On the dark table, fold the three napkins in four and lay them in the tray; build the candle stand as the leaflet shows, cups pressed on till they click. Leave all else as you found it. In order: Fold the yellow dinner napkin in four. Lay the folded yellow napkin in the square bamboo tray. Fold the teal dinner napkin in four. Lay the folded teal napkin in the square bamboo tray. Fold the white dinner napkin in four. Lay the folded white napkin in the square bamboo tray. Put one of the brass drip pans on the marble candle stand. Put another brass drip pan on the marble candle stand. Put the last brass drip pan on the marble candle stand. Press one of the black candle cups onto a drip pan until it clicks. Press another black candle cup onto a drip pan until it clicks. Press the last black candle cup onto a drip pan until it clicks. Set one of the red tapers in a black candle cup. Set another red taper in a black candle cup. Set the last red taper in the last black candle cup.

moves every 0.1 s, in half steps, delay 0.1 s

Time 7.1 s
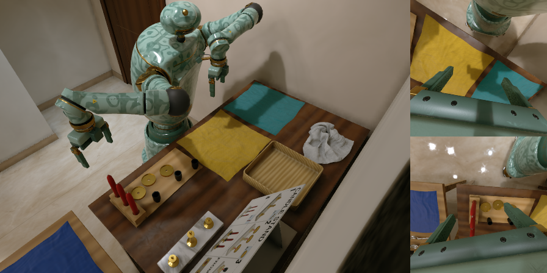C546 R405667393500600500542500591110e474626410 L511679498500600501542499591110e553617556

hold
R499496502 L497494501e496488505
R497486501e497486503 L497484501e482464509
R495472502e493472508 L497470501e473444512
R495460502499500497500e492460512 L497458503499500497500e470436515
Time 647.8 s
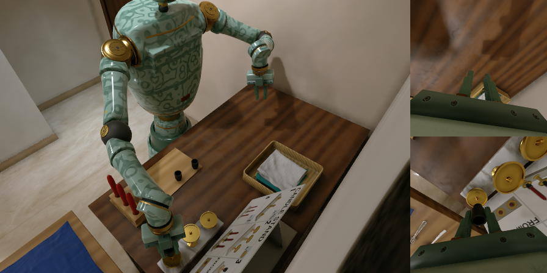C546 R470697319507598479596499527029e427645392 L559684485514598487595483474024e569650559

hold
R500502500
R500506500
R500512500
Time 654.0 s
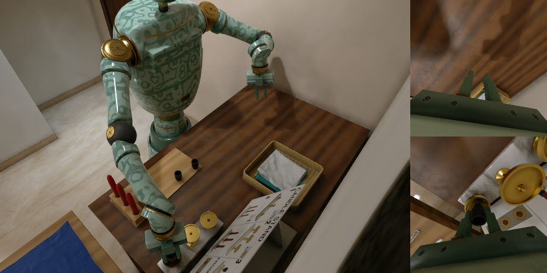C546 R471708319506597477596500527029e430647393 L559684485514598487595482474024e570650559

hold
R500504497
R500502497
hold
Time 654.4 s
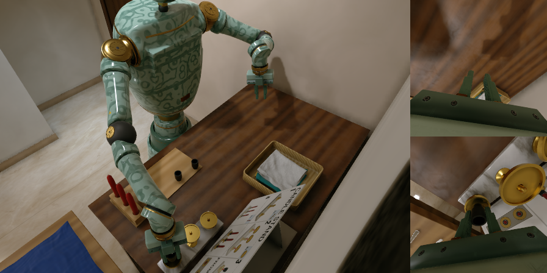C546 R471708319506597478596500527029e430647393 L559684485514598487595482474024e569650559

R500500497
hold
hold
hold
R500498497
R500496497
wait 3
R502500496501500499509
R503504497504500499500
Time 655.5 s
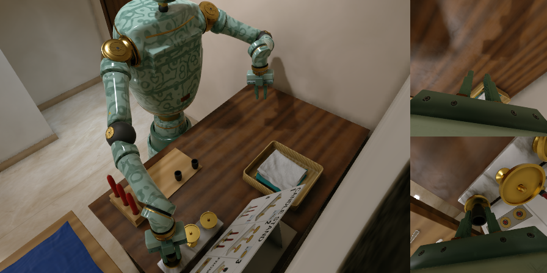C546 R471708319506597478596500527029e430647393 L559684485514598487595482474024e569650559

R503506497
hold
hold
hold
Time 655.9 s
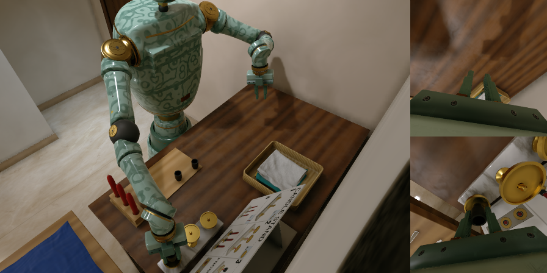C546 R471708319506598479596500527030e433645393 L559684485514598487595482474024e569650559

hold
R501500501
hold
R503496500
hold
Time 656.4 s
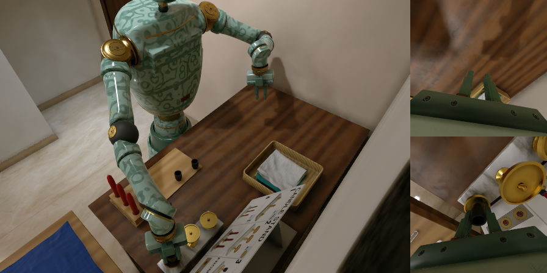C546 R471708319506598479596500527030e432646393 L559684485514598487595483474024e569650559

R503492500
hold
R503488500
hold
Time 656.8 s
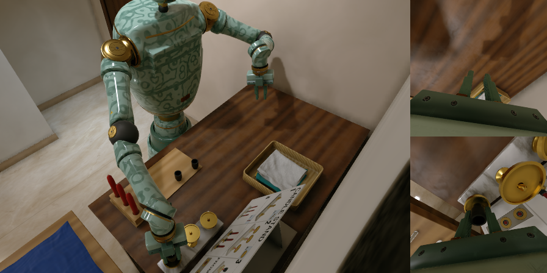C546 R471708319506598480596500527030e432646393 L559684484514598487595483474024e569650559

hold
hold
R501492501
hold
hold
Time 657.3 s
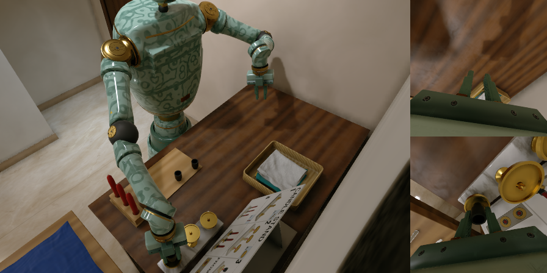C546 R471707319506598479596500527030e432646393 L559684484514598487595483474024e569650559

R501496501500500500514
R501500501
hold
R499504501
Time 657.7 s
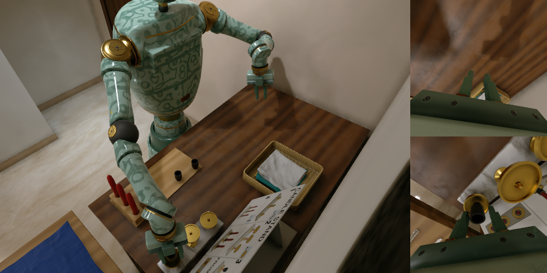C546 R471707319506598479596500527044e433645393 L559684485514598487595482474024e569650559

hold
hold
hold
hold
R499484499
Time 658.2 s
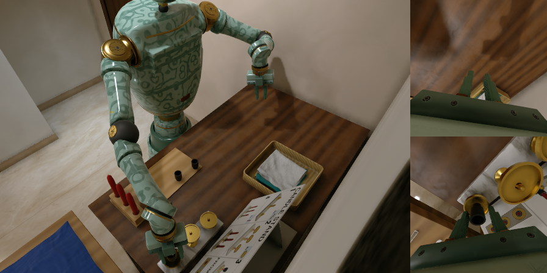C546 R471707319506598479596500527044e433646393 L559684485514598487595483474024e569650559

R497468500
R496448504
R491436511
R483436535500498500500
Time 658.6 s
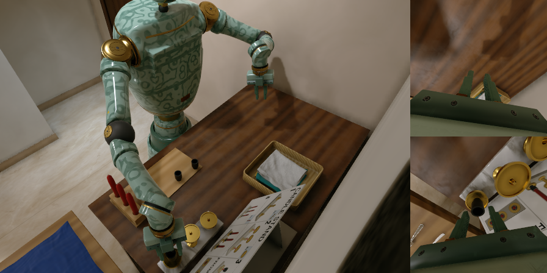C546 R471699319506598479596500527044e429645393 L559684485514598487595483474024e569650559

R472444561500496500500
R470464576500494500500e402518508
R478482580501494499500
R492498583503494500500
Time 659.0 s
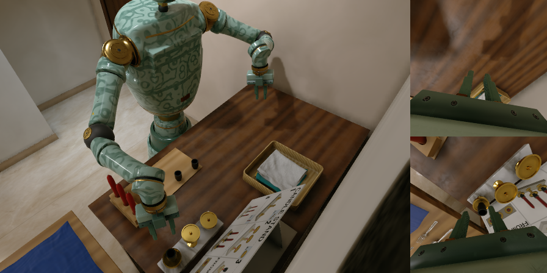C546 R466690333507597478595500530044e412649393 L559684485514598487595483474024e569650559

R503508586503492500500
R510514588503492500500
R514518590503492500500
R518522591501492501500
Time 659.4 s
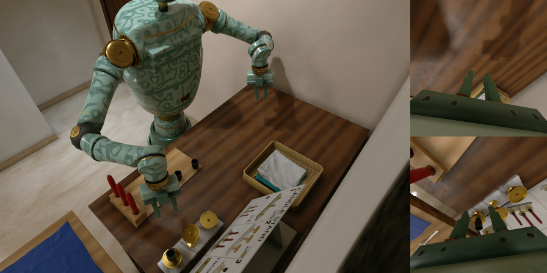C546 R467691351508597479594500535044e400650396 L559684485514598487595483474024e569650559

R518522591501494501500
R516522591503492500500
R509522590501492499500
R503524589501492499500
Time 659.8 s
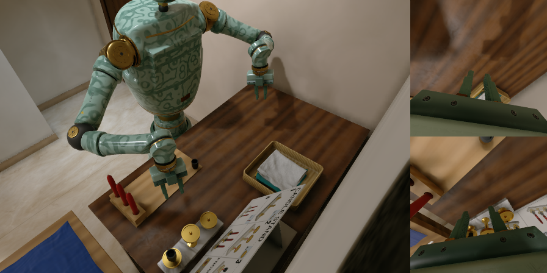C546 R470696371509598480591500540044e395652398 L559684485514598487595483474024e569650559

R500524589503492500500
R499526588501490501500e491520514
R496530585501490501500
R494534576500492500500
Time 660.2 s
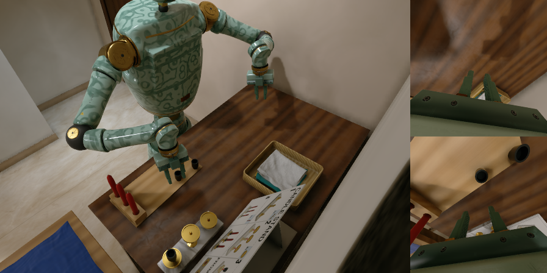C546 R470702390510598481589500547044e392655400 L559684485514598487595483474024e569650559

R491534568501494499500
R492532548
R495526527
R497514511
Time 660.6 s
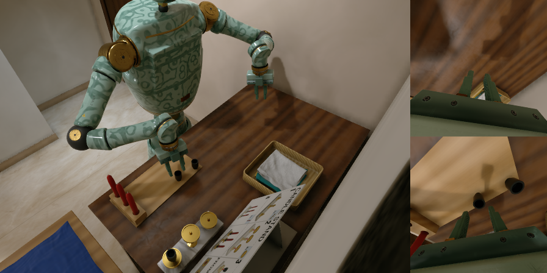C546 R468709402512598482587499549044e390659404 L559684485514598487595483474024e569650559

hold
hold
R500504500
R500512500499498501500
R500522503
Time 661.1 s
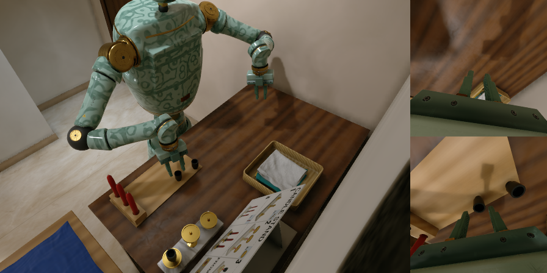C546 R468710403512598482587499550044e390660405 L559684485514598487595483474024e569650559

R500530503
R501534501
R503532503
R501524501
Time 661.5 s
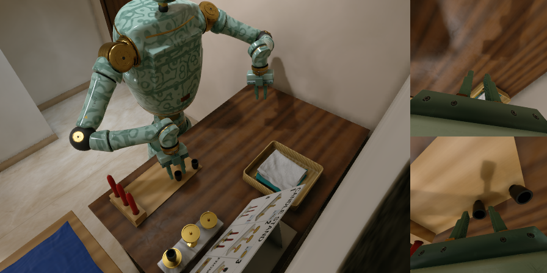C546 R469716403511598481586500550044e390663407 L559684485514598487595483474024e569650559

R501514501
R499506501
R499502501
hold
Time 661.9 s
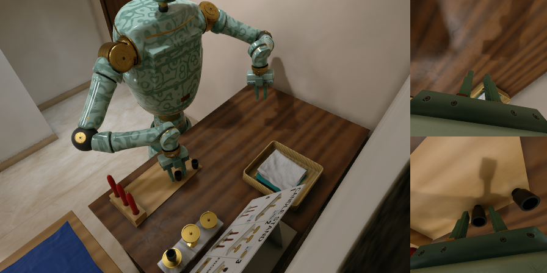C546 R469720403511598481586500550044e390665408 L559684485514598487595483474024e569650559

hold
R500498500500500500460
R500498500500500500460
R500500500500500500461
hold
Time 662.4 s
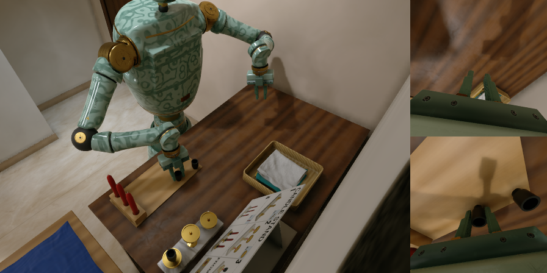C546 R469720403511598481586500550029e390665408 L559684485514598487595483474024e569650559

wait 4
R499488501
R500472500
R501454499
R503440494500498500500
